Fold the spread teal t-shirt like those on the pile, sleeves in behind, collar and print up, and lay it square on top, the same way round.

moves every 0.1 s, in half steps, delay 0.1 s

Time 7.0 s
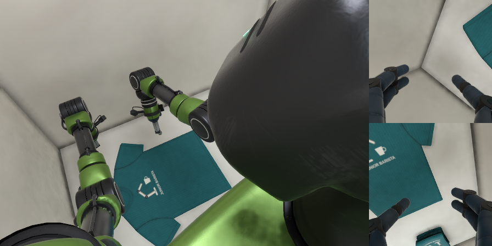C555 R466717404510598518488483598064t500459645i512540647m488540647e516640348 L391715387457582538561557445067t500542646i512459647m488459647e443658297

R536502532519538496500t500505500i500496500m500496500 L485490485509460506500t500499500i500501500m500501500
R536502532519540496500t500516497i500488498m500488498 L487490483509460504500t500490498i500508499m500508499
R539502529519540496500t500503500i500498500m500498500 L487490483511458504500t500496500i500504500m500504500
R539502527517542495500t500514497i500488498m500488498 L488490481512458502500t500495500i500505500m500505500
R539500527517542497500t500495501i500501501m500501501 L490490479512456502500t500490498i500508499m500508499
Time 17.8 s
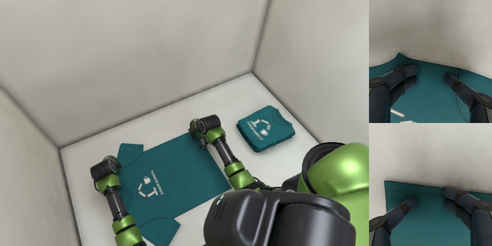C555 R509773412500600500564500423046t500468645i512531646m488531646e555721320 L412773364500600500479500598045t500532646i512469646m488469646e455722270

hold
Rm500501501
hold
R500506498t500505500i500496500m500496500 L500508498498500500500t500495500i500505500m500505500
R500504498498500500500i500495500m500495500 L500506498496500499500
R500504498496500499500t500505500 Lt500495500i500505500m500505500
Rt500505500i500496500m500495500 L500504498496500499500t500495500i500505500m500505500
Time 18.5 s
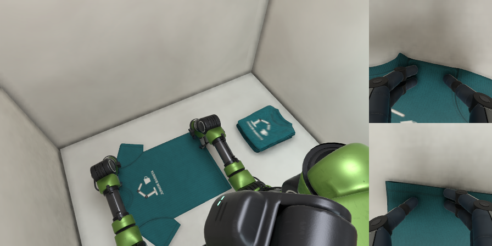C555 R508773412501600499564499423040t500472645i512528646m488528646e555721321 L412773365500600499479501598039t500529646i512472647m488472647e455722271

Rt500505500i500496500m500495500 Lt500495500i500505500m500505500
Rt500505500i500496500 Lt500495500i500505500m500505500
Rt500505500i500496500m500496500 Lt500495500i500505500m500505500
Rt500505500i500496500m500496500 Lt500495500i500505500m500505500
Rt500505500i500496500m500496500 Lt500495500i500505500m500505500
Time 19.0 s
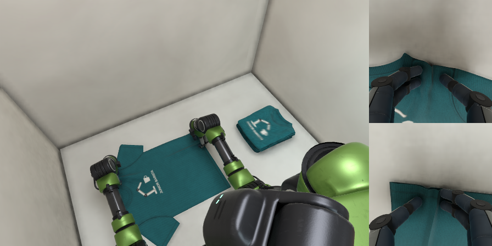C555 R508773412501600498564498423028t500478645i512523646m488523646e555721321 L412773365500600498479502598027t500522645i512479647m488478647e455721271

Rt500505500i500496500m500496500 Lt500495500i500505500m500505500
Rt500505500m500496500 Lt500496500i500505500m500505500
Rt500505500i500496500m500496500 Lt500496500i500505500m500505500
Rt500505500m500496500 Lt500496500i500505500m500505500
Rt500505500i500497501m500496500 Lt500496500i500505500m500505500
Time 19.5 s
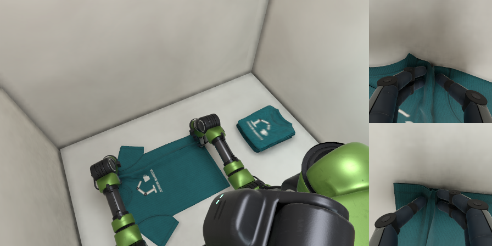C555 R508773412501600498564498423016t500485645i512518646m488518646e555721321 L412773365500600498479502598013t500516645i512486647m488485647e455721271

Rt500505500i500497501m500496500 Lt500496500i500505500m500505500
Rt500505500i500496500m500496500 Lt500496500i500505500m500505500
Rt500505500i500496500m500496500 Lt500496500i500505500m500505500
Rt500505500i500496500m500496500 Lt500496500i500505500m500505500
Rt500505500i500496501m500496501 Lt500496500i500505500m500505500
